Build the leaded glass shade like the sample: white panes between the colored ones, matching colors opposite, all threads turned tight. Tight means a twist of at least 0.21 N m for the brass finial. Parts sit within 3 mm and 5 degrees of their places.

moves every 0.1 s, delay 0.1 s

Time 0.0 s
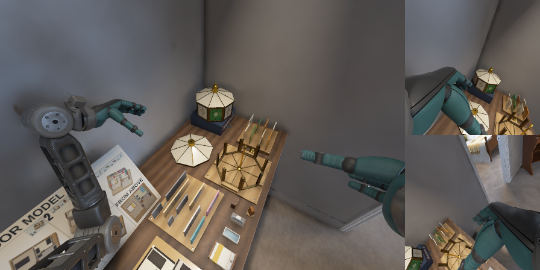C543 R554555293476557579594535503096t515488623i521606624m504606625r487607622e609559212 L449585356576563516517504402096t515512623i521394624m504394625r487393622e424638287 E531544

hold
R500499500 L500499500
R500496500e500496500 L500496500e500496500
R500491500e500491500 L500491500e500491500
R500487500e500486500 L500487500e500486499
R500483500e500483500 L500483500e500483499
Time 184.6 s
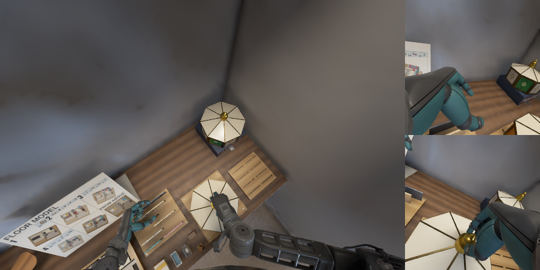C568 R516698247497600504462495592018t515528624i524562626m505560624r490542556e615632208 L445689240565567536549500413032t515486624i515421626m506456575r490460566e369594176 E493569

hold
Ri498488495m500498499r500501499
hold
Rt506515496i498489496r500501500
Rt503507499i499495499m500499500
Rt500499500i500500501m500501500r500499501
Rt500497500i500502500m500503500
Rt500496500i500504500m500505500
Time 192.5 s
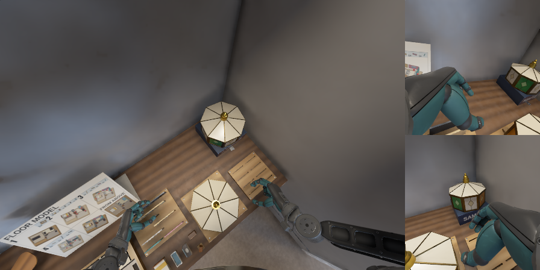C568 R556689259441581503505500600051t515514624i523580625m506580625r490540566e645587217 L445689240565567536549500413032t515486624i515421626m506456575r490460566e369594176 E493569

hold
hold
hold
hold
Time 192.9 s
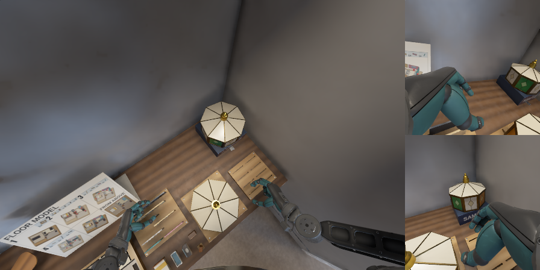C568 R556689259441581503506500600051t515514624i523580625m506580625r490540566e645587217 L445689240565567536549500413032t515486624i515421626m506456575r490460566e369594176 E493569

hold
hold
hold
hold
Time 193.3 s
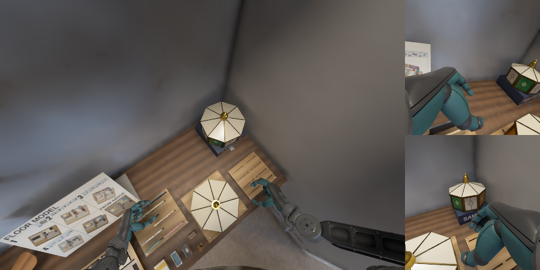C568 R556689259441581503506500600051t515514624i523580625m506580625r490540566e645587217 L445689240565567536549500413032t515486624i515421626m506456575r490460566e369594176 E493569

done
